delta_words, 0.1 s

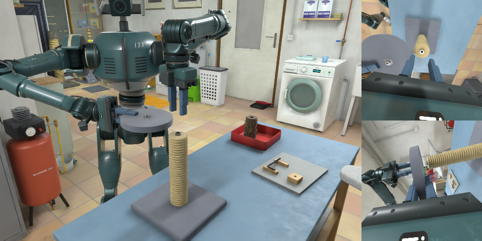R -151 292 781, 92 1 -39, -1 100 1, 18. L -10 243 719, 0 100 0, 64 0 -77, 35. Base. Camera 587, 0 36 93, 100 1 0

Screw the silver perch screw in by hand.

R left 1 tipaway 0 close 18 L right 0 B500500500
